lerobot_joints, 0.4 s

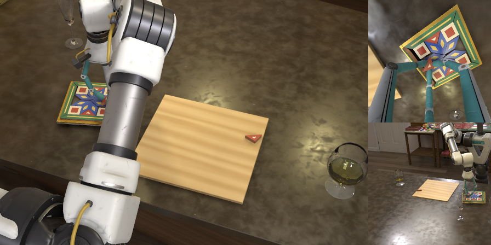R joints 136 -6 -146 71 -27 62 173, 620 101 861, -1 0 -100, 70 72 -1, 16, tips 0 -14 199, 11 8 200, -13 7 200. Torso joints 213. Base. Camera -238 -502 1820, 64 28 -72, 40 -92 0
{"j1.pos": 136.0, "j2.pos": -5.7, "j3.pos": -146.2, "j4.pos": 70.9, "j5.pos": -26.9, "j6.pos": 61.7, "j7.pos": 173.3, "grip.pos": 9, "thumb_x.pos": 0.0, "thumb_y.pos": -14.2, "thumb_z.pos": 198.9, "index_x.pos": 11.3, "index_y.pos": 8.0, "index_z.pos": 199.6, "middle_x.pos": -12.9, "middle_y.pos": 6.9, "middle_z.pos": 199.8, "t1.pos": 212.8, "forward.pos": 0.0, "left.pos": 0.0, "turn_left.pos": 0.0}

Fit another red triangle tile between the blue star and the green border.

{"j1.pos": 135.6, "j2.pos": -5.5, "j3.pos": -142.3, "j4.pos": 69.7, "j5.pos": -30.3, "j6.pos": 63.9, "j7.pos": 166.4, "grip.pos": 1, "thumb_x.pos": 0.0, "thumb_y.pos": -10.7, "thumb_z.pos": 197.9, "index_x.pos": 7.0, "index_y.pos": 4.6, "index_z.pos": 197.8, "middle_x.pos": -9.6, "middle_y.pos": 3.0, "middle_z.pos": 198.6, "t1.pos": 211.6, "forward.pos": 0.0, "left.pos": 0.1, "turn_left.pos": 0.0}
